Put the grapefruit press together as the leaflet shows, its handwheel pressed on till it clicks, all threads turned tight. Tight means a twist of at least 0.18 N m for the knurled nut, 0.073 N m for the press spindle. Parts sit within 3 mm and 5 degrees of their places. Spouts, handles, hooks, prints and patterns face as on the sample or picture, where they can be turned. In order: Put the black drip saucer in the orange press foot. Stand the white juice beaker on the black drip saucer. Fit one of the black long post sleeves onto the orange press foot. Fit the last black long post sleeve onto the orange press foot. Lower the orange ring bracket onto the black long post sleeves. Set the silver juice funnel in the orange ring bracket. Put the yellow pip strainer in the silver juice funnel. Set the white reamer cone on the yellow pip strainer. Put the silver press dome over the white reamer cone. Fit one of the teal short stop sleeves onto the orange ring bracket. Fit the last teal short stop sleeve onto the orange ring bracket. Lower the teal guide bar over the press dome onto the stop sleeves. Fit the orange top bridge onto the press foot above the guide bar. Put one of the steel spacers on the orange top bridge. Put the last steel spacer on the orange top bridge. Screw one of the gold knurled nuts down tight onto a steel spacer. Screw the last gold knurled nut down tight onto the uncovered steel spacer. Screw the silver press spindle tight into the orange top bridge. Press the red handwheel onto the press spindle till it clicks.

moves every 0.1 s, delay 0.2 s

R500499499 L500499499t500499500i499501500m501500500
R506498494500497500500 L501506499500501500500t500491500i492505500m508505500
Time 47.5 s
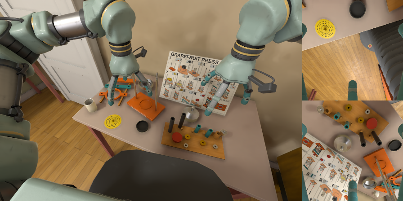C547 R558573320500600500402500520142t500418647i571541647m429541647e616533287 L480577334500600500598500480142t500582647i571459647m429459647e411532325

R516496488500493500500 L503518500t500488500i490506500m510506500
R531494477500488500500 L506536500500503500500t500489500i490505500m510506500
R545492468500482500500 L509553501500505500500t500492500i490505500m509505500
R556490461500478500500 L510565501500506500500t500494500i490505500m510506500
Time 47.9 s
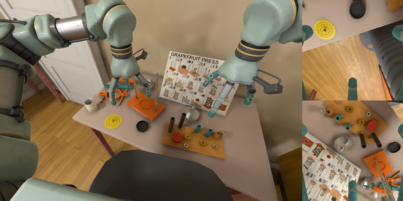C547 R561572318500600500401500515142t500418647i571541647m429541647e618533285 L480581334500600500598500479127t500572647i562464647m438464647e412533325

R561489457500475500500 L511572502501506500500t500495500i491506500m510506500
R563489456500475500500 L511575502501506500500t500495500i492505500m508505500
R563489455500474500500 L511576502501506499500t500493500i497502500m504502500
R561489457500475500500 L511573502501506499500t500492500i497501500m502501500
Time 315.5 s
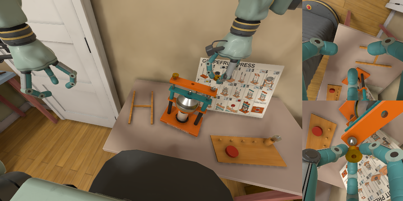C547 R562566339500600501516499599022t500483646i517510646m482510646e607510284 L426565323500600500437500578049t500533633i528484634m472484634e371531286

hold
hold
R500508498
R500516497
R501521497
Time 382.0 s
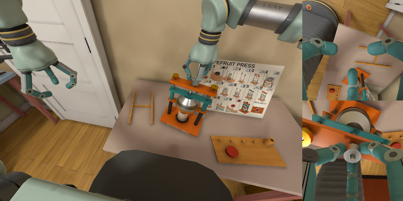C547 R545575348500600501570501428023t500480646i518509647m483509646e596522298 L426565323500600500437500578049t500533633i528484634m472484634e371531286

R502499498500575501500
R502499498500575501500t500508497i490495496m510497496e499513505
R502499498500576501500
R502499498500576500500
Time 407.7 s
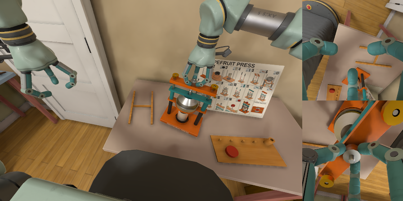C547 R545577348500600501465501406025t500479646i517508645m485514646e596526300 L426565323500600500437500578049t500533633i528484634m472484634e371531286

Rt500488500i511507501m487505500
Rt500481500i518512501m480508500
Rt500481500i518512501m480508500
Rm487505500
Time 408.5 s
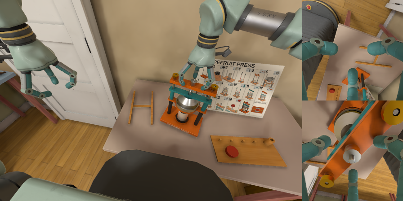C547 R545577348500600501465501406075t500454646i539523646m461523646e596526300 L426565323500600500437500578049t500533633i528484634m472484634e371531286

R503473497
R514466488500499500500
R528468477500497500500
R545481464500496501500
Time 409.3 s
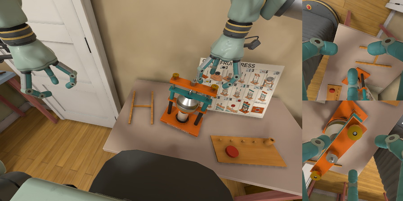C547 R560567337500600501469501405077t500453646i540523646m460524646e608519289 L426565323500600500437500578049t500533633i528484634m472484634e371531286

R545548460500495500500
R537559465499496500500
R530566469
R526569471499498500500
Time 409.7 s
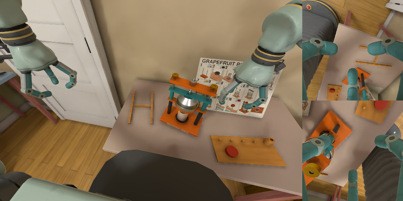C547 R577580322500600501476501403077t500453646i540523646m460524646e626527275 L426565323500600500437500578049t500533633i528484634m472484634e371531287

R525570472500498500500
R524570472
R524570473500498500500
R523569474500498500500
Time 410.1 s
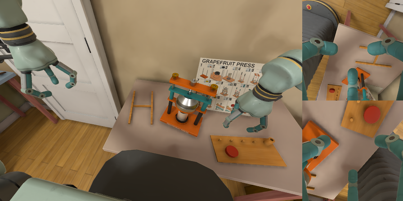C547 R586604313500600500479500402077t500453646i540523646m460524646e636541264 L426565323500600500437500578049t500533633i528484634m472484634e371531286

R522565475500498499500
R519554480
R515540485
R510523492
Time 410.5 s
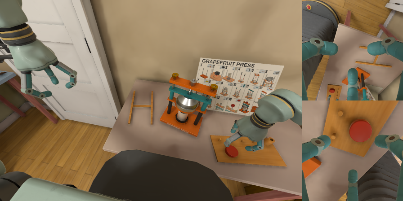C547 R594627305500600500481500402077t500453646i540523646m460524646e641554255 L426565323500600500437500578049t500533633i528484634m472484634e370531287

hold
hold
hold
hold
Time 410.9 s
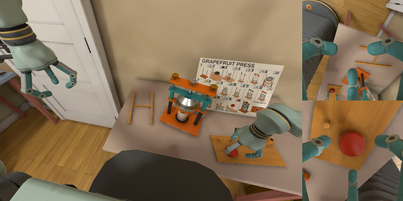C547 R597635302500600500481500402077t500453646i540523646m460524646e642559251 L426565323500600500437500578049t500533633i528484634m472484634e370531287

hold
hold
R499498500
R498498500
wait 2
R500499499
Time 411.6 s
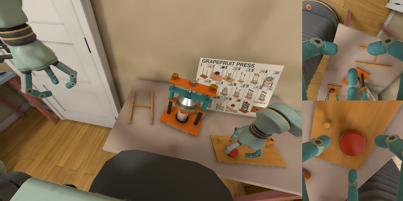C547 R597635302500600500481500402077t500453646i540523646m460524646e642559251 L426565323500600500437500578049t500533633i528484634m472484634e371531287

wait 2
R500506499500499501500t500505500i496498500m504497500
R501513499
R501519498t500505500i496498500
R500520499t500504500i496498500m504498500
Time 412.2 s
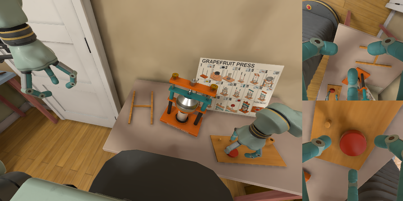C547 R597636302500600500481500402073t500456646i539522646m462522646e642559251 L426565323500600500437500578049t500533633i528484634m472484634e371531287

R500516499t500504500i496498500m504498500
R500511499t500504500i496498500m504498500
R500506499t500504500i496498500m504498500
Rt500504500i496498500m504498500
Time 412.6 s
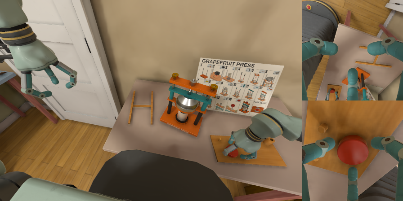C547 R597643302499600500482500402062t500461646i534520646m466520646e641562251 L426565323500600500437500578049t500533633i528484634m472484634e371531287

Rt500504500i496497500m504498500
Rt500504500i496497500m503498500
Rt500504500i496498500m503498500
Rt500504500i496498500m503498500
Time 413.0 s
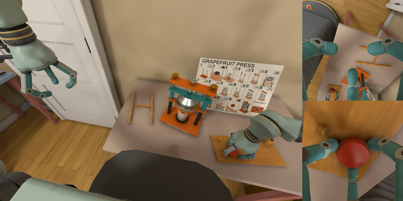C547 R597644302499600500482500402052t500466646i530517646m471517646e641563252 L426565323500600500437500578049t500533633i528484634m472484634e371531287

Rt500503499i496497499m504497499
Rt500508497i489493496m512493496
Rt500514495i482489492m518489492
Rt500515495i481489492m519489492
Rt500514495i483491493m517490493
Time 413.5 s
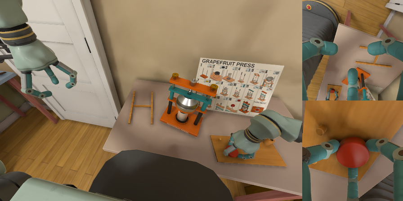C547 R597644302499600500482500402046t500469646i527515646m473516646e641563252 L426565323500600500437500578049t500533633i528484634m472484634e371531287

Rm517490493
hold
Ri483490493
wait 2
R500485499
R498470500
R491450505
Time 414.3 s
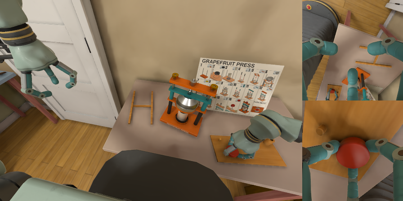C547 R597644302499600500482500402045t500470646i526515646m474516646e641563252 L426565323500600500437500578049t500533633i528484634m472484634e371531287

R483437511
R475429518
R472427523e487464533
R470427525
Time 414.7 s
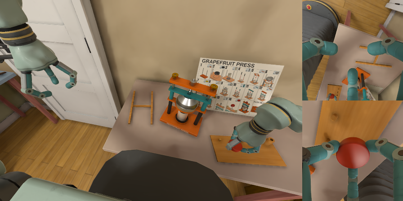C547 R593628304499600501482501402045t500470646i526515646m474516646e641558252 L426565323500600500437500578049t500533633i528484634m472484634e370531287

R470427526
R469426525500500500500
R469426525
R469427525
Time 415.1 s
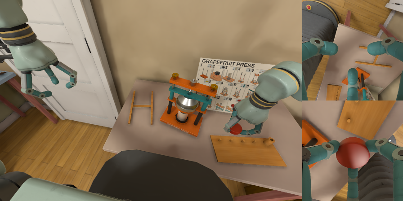C547 R585607312500600500482500402045t500470646i526515646m474516646e637545263 L426565323500600500437500578049t500533633i528484634m472484634e371531287

R469427526
R467429528
R464432531m516489493
R459442536
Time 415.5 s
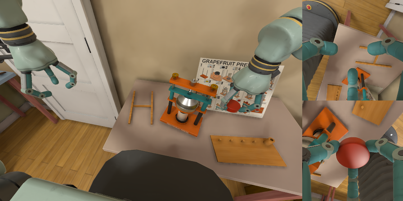C547 R573579322500600501482500402045t500470646i526515646m474516646e627531274 L426565323500600500437500578049t500533633i528484634m472484634e371531287

R453452542
R449464546501500500500
R449474547
R460489537
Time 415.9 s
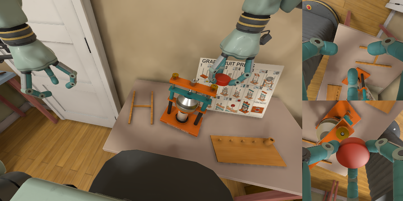C547 R559560335500600500482500402045t500470646i526515646m473516646e612517285 L426565323500600500437500578049t500533633i528484634m472484634e371531287

R473501525
R488507512
hold
hold
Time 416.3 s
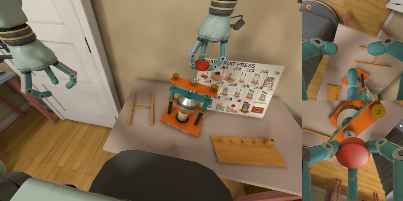C547 R546557347500600501482501402045t500470646i526515646m473515646e594512295 L426565323500600500437500578049t500533633i528484634m472484634e371531286

hold
hold
hold
hold
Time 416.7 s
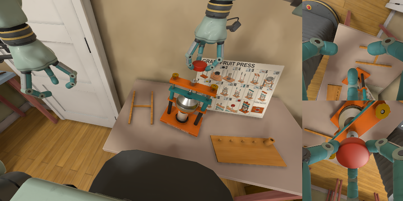C547 R545558348500600501482501402045t500470646i526515646m473515646e592513296 L426565323500600500437500578049t500533633i528484634m472484634e371531286

hold
R502499498
hold
hold
R501499498
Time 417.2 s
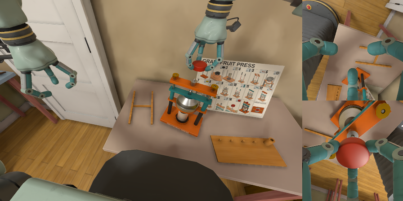C547 R545558348500600501482501402045t500470646i526515646m473515646e592513296 L426565323500600500437500578049t500533633i528484634m472484634e371531286

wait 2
R501508498
R501517499499500501500
R501525499
R501526500
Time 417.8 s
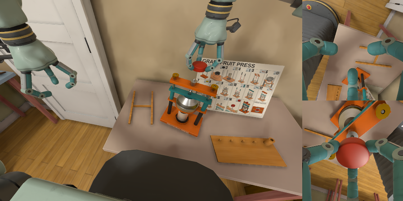C547 R545559348500600501482501402045t500470646i526515646m473515646e593513296 L426565323500600500437500578049t500533633i528484634m472484634e371531286

R500524499499500501500
R500520498
R500515498
R501512498
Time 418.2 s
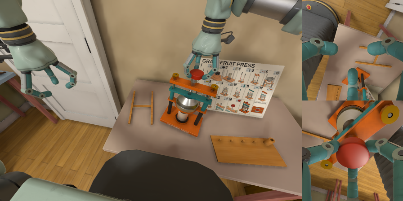C547 R545568348499600500482499402045t500470646i526515646m473515646e595519298 L426565323500600500437500578049t500533633i528484634m472484634e371531286

R501507499
hold
hold
hold
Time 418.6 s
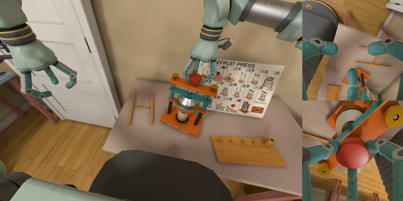C547 R545572348498600499482499402045t500469646i526515646m473515645e596522298 L426565323500600500437500578049t500533633i528484634m472484634e371531286

hold
Rt500522490i474485486m527484486
R501499498t500530485i465479477m536479477
R501502498t500530485
R501507498i465479477
R501510498m536479477
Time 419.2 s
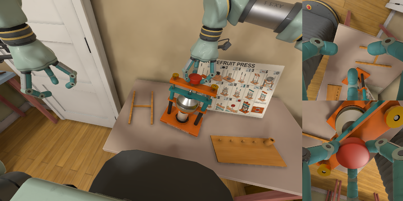C547 R545573348498600499482499402043t500470645i526515645m474515645e596523299 L426565323500600500437500578049t500533633i528484634m472484634e371531286

R501512498
R501515498
R501519498i464479476m536480477
R501519498499500500500
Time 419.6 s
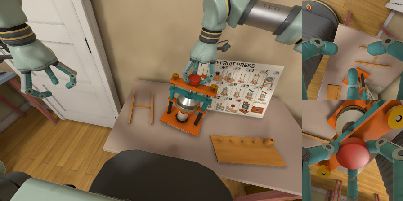C547 R545574349498600501482500402043t500471645i526515645m474514645e596524299 L426565323500600501437500578049t500533633i528484634m472484634e371531287

hold
hold
hold
R502511498
R502506498
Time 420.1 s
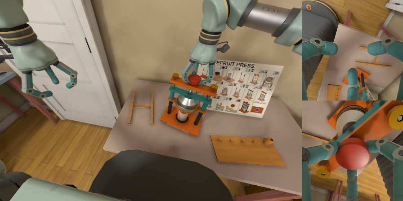C547 R545575349498600502482501402042t500470645i526514644m475513644e597525300 L426565324500600501437500578049t500533633i528484634m472484634e371531288

R502501498
R502498498
R502498498
hold
hold
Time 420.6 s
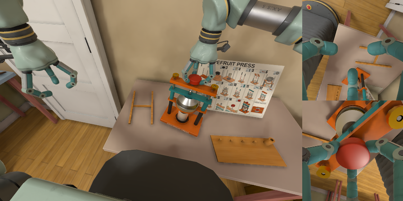C547 R545574348498600500482500402043t500471645i526515644m474513644e596524299 L426565323500600500437500578049t500533633i528484634m472484634e371531287

R501498498t500527488i467481480m533482480
Rt500521492i473484487m527486487
R501495498t500515495i480489492m519490492
R501493498t500510497i486492495m513493495
Rt500508498i489494497m510495497
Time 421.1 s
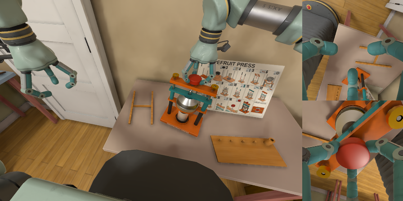C547 R545574348498600500482500402043t500470645i526515645m474514645e596524299 L426565323500600500437500578049t500533633i528484634m472484634e371531286

Rt500506499i491495498m508496498
Rt500505499i493496498m507497498
Rt500504499i494497498m506497498
Rt500503499i495497498m505498498
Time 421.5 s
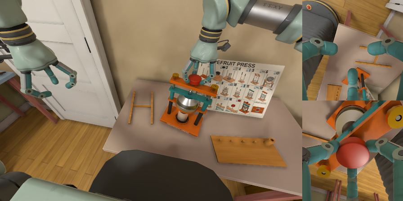C548 R545574348498600499482499402045t500469646i527515646m473514646e596523298 L426565323500600500437500578049t500533633i528484634m472484634e371531286

Ri496498498m504498498
Rt500502499i498499499m502499499
Rt500501500i499500500m501500500
Rt500499500i501500500m499500500
R501497498t500498500i502501500m498501500
Rt500497500i503501500m497501500
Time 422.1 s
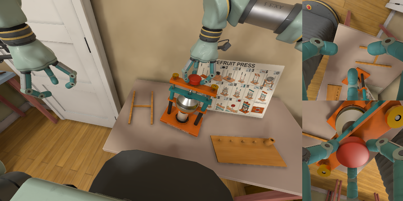C547 R545573348498600500482499402048t500468646i528516647m472515646e596523298 L426565323500600500437500578049t500533633i528484634m472484634e371531286

Rt500492500i507504500m494504500
Rt500485500i513508500m487508500
Rt500484500i514509500m486509500
hold
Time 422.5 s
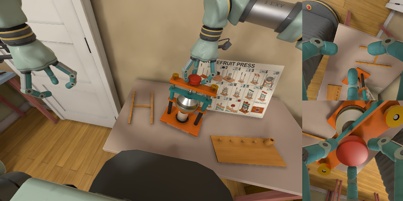C547 R545572348498600500482500402054t500465647i531517647m469517646e596523299 L426565323500600500437500578049t500533633i528484634m472484634e371531286

hold
hold
Rm499501500
R501493498
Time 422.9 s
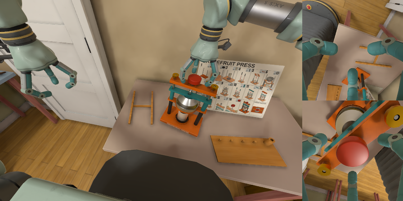C547 R545572348498600500482499402088t500447647i545526647m455526647e596523299 L426565323500600500437500578049t500533633i528484634m472484634e371531286

R501484498
R499472493
R495462482
R490461470
R486466460
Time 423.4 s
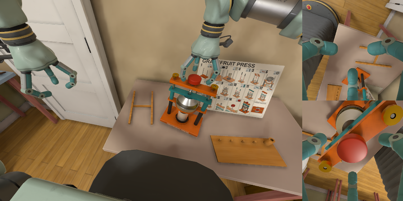C547 R545569348498600500482499402089t500447647i545527647m455526647e595520298 L426565323500600500437500578049t500533633i528484634m472484634e371531286

R487476460
R490484467
R494490478
hold
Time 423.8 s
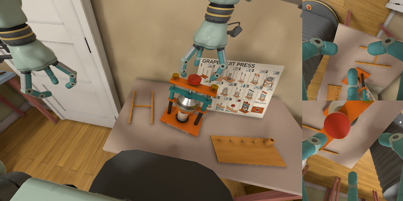C547 R541557337498600500482500402089t500447647i545527647m455526647e596513294 L426565323500600500437500578049t500533633i528484634m472484634e371531286

hold
hold
hold
R501499498
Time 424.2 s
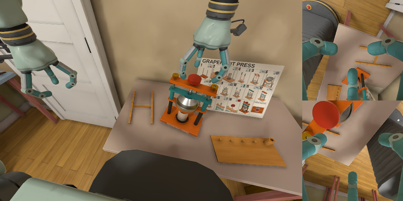C547 R539555332498600500482500402089t500447647i545527647m455526647e597511293 L426565323500600500437500578049t500533633i528484634m472484634e371531286

hold
hold
hold
hold
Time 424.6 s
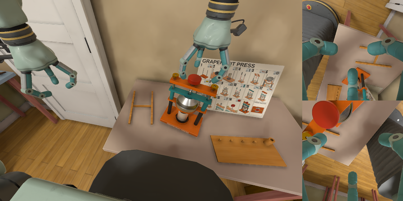C547 R539555332498600500482499402089t500447647i545527647m455526647e597511293 L426565323500600500437500578049t500533633i528484634m472484634e371531286

hold
hold
hold
hold
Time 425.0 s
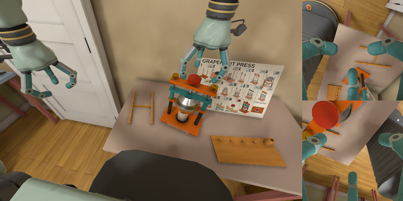C547 R539555332498600500482499402089t500447647i545527647m455526647e597511293 L426565323500600500437500578049t500533633i528484634m472484634e371531286

done
